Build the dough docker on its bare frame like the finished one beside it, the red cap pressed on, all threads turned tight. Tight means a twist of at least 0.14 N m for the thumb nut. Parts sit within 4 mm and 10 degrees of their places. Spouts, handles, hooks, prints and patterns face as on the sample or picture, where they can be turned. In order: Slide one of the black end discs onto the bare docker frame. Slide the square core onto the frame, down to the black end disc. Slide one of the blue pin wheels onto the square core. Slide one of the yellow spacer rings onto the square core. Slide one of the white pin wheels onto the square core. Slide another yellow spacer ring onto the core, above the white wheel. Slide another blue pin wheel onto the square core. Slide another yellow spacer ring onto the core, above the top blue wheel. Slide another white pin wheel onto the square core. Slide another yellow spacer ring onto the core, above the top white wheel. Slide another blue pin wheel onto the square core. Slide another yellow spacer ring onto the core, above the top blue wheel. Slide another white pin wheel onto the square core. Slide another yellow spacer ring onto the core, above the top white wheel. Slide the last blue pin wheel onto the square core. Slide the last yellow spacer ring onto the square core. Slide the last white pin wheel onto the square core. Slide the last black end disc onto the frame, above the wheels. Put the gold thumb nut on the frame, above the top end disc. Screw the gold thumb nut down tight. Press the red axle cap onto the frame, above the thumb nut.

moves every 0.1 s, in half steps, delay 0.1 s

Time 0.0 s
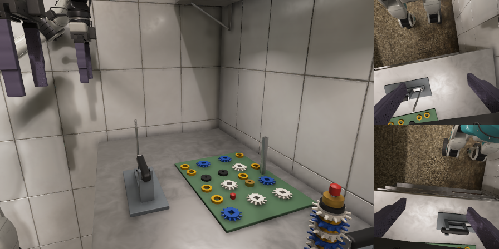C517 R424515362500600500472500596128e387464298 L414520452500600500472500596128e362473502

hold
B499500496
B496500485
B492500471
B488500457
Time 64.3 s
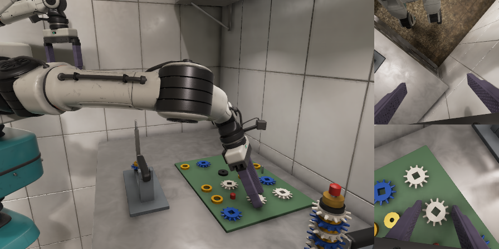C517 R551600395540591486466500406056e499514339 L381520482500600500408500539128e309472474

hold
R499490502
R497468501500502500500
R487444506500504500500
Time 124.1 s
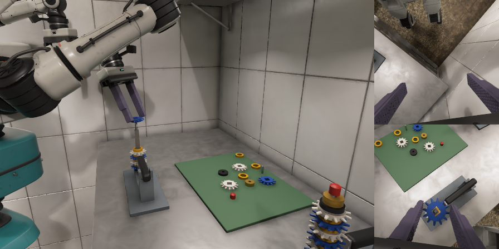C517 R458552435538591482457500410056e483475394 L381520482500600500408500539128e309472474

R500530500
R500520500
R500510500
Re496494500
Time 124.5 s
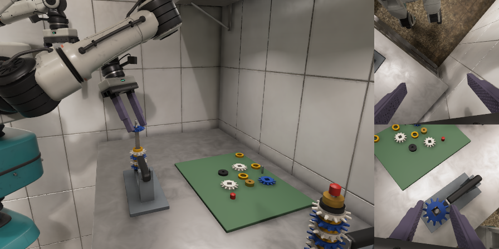C517 R458559435538591482457500410056e484479396 L381520482500600500408500539128e309472474

hold
hold
R500518500
R500540500
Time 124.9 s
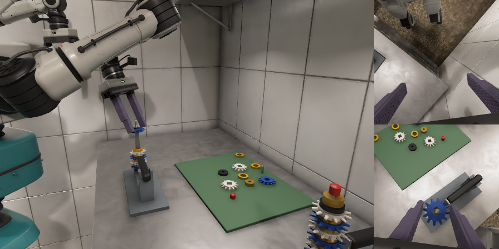C517 R458559435538591482457500410056e484478396 L381520482500600500408500539128e309472474

R500556500
R500560500
R500548500
R500532500
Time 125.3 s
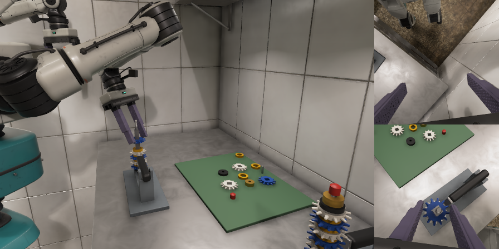C517 R458570435538591482456500410056e485483399 L381520482500600500408500539128e309472474

R500516500
hold
hold
hold
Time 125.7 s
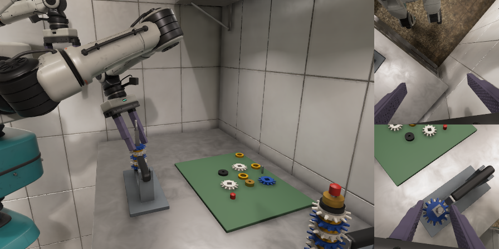C517 R458575435538591482457500410056e485485401 L381520482500600500408500539128e309472474

R500500500500500500511
hold
hold
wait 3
R500496500
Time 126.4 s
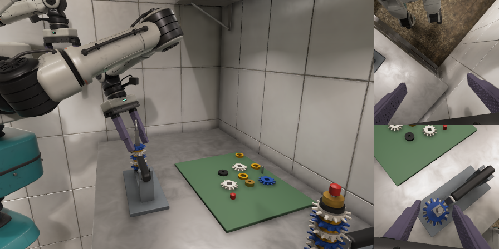C517 R458575435538591482457500410067e485485401 L381520482500600500408500539128e309472474

R500476500
R500452500e495472485
R500426500
R504410500
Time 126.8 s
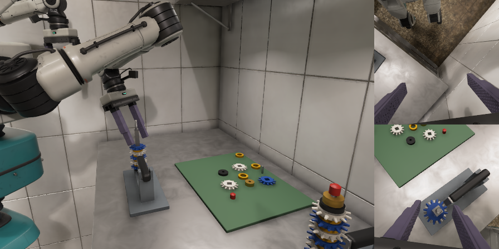C517 R458567435538591482457500410067e484482399 L381520482500600500408500539128e309472474

R526414499498504499500
R553430496498506499500
R579466495500508500500e523502449
R595500493500510500500e529516451
